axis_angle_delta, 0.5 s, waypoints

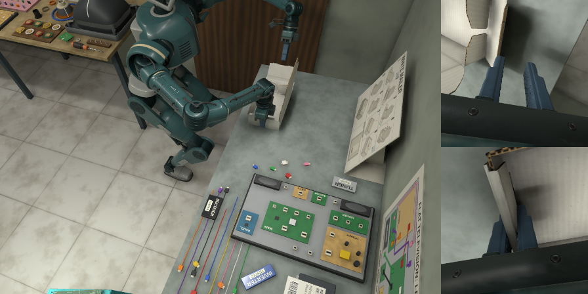R 494 -156 745, 0 0 -100, 2 100 0, 8. L 500 185 827, -1 -51 -86, 2 86 -51, 26. Base. Camera 705 -1056 1876, -25 52 -81, 94 33 -7

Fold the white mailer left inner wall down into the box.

right position: -0.1 0.0 -0.8; rotation: -0.43 0.90 0.02 0.5; gripper: 0.0
left position: 0.1 -2.3 -5.0; rotation: -1.00 0.04 -0.01 12.3; gripper: 5.1
base: 0.0 0.0 0.0
